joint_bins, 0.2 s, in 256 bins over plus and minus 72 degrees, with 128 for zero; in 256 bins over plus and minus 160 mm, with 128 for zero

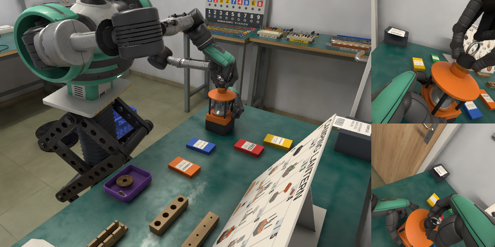R joints 111 14 -97 110 64 -84 96, 441 83 180, -1 1 -100, 100 5 -1, 18, tips 13 31 124, 24 64 125, 7 63 125, -10 42 56, -22 42 51. L joints 7 42 -14 114 84 -47 19, 444 98 59, -17 -82 -55, -98 21 0, 70, tips 15 -5 125, 24 -90 126, 7 -91 125, -10 -43 56, -22 -42 51. Torso joints 235. Base. Camera 616 -802 561, -28 81 -52, 95 32 -1

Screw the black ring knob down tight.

127 114 128 113 136 106 161 9 129 128 128 128 128 128 128 128 128 127 129 127 128 128 128 128 128 128 128 128 128 128 148 128 128 128 128 128 128 128 128 128 128 128 128 128 128 128 129 128 128 128
